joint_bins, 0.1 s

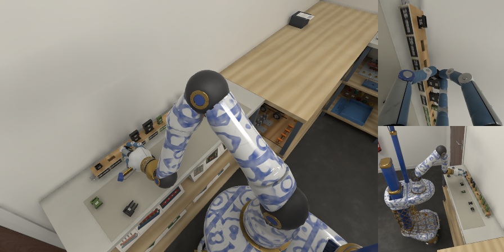R joints 2 43 27 131 22 -68 12, 603 139 107, 94 4 -33, 30 -54 79, 15, tips 0 -18 146, 4 3 144, -17 17 151. Torso joints 508. Base. Camera 101 283 793, 45 -45 -77, -73 -69 -2

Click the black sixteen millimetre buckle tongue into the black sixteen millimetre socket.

118 139 134 111 141 120 134 21 128 128 128 128 128 128 128 128 128 128 128 128 128
